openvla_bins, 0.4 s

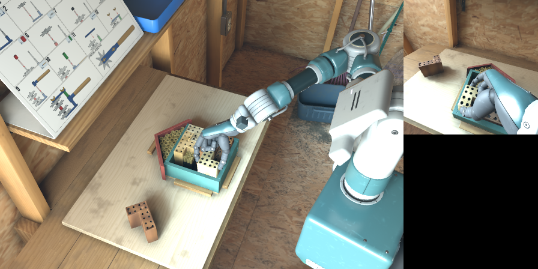R 20 76 1203, -18 91 36, -92 -29 27, 35, tips 16 11 125, 15 79 125, 7 45 63, -10 43 56, -22 42 51. Base. Camera 1077, -1 -66 -75

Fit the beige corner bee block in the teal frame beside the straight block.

129 139 140 128 128 128 53 128 128 128 128 128 128 128 128 128 128 128 128 128 128 128 128 128 128
